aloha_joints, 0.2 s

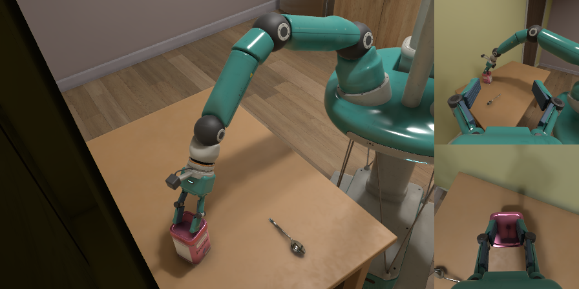R joints 15 53 66 159 -22 -3, 731 -362 132, 58 -2 -81, -4 -100 0, 40. L joints 12 8 133 78 69 33, 403 71 394, 26 -96 -7, -97 -25 -7, 96. Torso joints 512. Camera 1114 51 890, -58 -44 -68, -53 85 -10
[0.201, 0.136, 2.321, 1.363, 1.209, 0.572, 1.00, 0.268, 0.926, 1.153, 2.779, -0.384, -0.056, 0.41, 0.512]

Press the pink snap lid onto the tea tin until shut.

[0.201, 0.135, 2.322, 1.363, 1.209, 0.572, 1.00, 0.265, 0.923, 1.147, 2.772, -0.398, -0.052, 0.84, 0.512]
